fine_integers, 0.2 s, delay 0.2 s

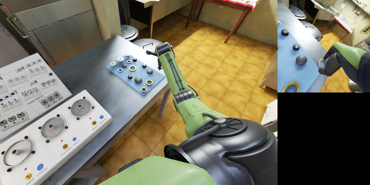R 612 -443 110, 0 0 -100, 65 -76 0, 18, tips 15 24 124, 15 70 125, 7 44 63, -10 43 56. Base. Head -26 54. Camera 115 -32 672, 52 -25 -81, -44 -90 0
61227,-44253,10953,-29440,-10900,43,1786,1538,2427,12396,1456,6977,12485,659,4448,6298,-1034,4326,5580,0,0,0,-4513,9506

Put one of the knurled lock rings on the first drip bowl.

61303,-44228,13032,-29484,-10777,33,274,1730,4885,11607,1848,4573,11697,662,4453,6294,-1032,4330,5573,1,0,-3,-4502,9507
